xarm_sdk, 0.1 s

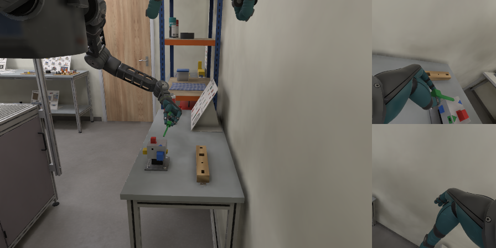R 438 -411 588, 0 0 -100, 100 0 0, 96, tips 15 -12 123, 21 106 124, 4 106 125, -13 107 122. L 331 333 162, -23 -80 -56, -97 11 24, 6, tips 15 -31 124, 15 -61 126, 6 -44 63, -10 -42 56. Base. Camera 432 -763 557, -2 94 -34, 100 3 1
right.set_servo_cartesian([437.7, -410.6, 588.1, 179.9, -0.1, 90.0])
right.set_gripper_position(850)
right.move_thumb(14.9, -12.0, 123.1)
right.move_index(21.1, 105.6, 124.2)
right.move_middle(3.9, 106.3, 125.3)
right.move_ring(-12.5, 106.7, 121.6)
left.set_servo_cartesian([331.2, 333.1, 162.3, 156.8, -52.6, -77.5])
left.set_gripper_position(55)
left.move_thumb(15.0, -31.4, 124.4)
left.move_index(15.4, -60.9, 125.5)
left.move_middle(6.5, -44.3, 62.8)
left.move_ring(-9.8, -42.3, 56.3)
base.move(0.0, 0.0, 0.0)

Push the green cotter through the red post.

right.set_servo_cartesian([437.8, -410.8, 588.1, 180.0, -0.1, 90.0])
left.set_servo_cartesian([298.8, 355.8, 141.2, 159.9, -62.1, -77.1])
left.set_gripper_position(0)
left.move_thumb(16.9, -47.2, 119.5)
left.move_index(18.4, -46.4, 120.7)
left.move_middle(6.4, -44.3, 62.7)
base.move(0.0, 0.1, 0.0)
